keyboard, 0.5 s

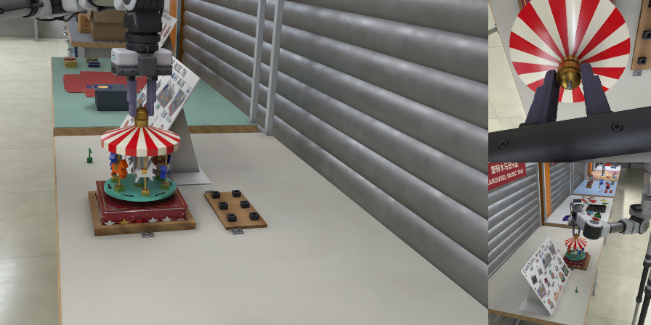R -188 283 1150, 0 100 0, 90 0 45, 25. Base. Camera 509, 2 31 95, 100 -7 0

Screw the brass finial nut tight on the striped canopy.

> e58 x25
